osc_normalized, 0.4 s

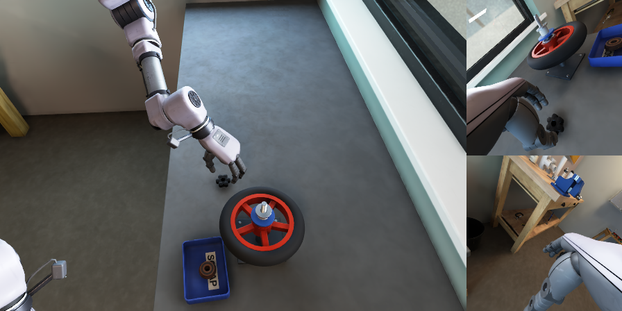R 619 68 81, 0 0 -100, 100 0 0, 96, tips 15 -12 123, 26 105 124, 5 106 125, -16 106 122, -40 102 103. L 307 483 48, 0 0 -100, -71 -71 0, 52, tips 15 -13 124, 24 -80 126, 5 -80 125, -11 -40 66, -27 -38 59. Base. Camera 789 349 735, -60 20 -77, 34 94 -1

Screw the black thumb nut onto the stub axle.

[0.000, 0.000, 0.000, 0.000, 0.000, 0.000, -1.00, 0.000, 0.000, 0.000, 0.000, 0.000, 0.000, 0.000, 0.000, 0.000, 0.000, 0.000, 0.000, 0.000, 0.000, 0.000, -0.008, -0.012, -0.170, 0.001, 0.000, 0.023, 0.16, -0.001, -0.045, -0.003, -0.007, 0.041, 0.000, 0.000, 0.041, -0.003, 0.000, 0.000, 0.000, 0.000, 0.000, 0.000, 0.000, 0.000, 0.000]
